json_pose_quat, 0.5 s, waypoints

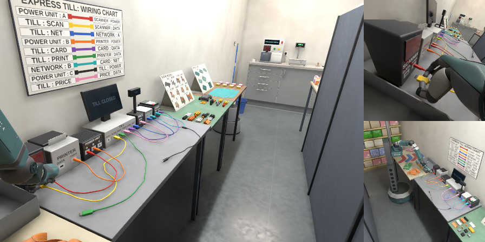R 619 -389 839, 43 15 -89, 37 -93 3, 5, tips 18 32 106, 18 60 108, 6 45 63. Base. Camera -136 -241 1343, 63 -69 -36, -73 -68 5
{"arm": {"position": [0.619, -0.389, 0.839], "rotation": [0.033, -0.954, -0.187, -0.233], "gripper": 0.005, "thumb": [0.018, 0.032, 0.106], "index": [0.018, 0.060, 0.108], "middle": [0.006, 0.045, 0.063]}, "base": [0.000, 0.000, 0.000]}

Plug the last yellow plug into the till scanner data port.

{"arm": {"position": [0.626, -0.385, 0.837], "rotation": [0.018, -0.947, -0.184, -0.262], "gripper": 0.000, "thumb": [0.019, 0.042, 0.102], "index": [0.020, 0.049, 0.102]}}
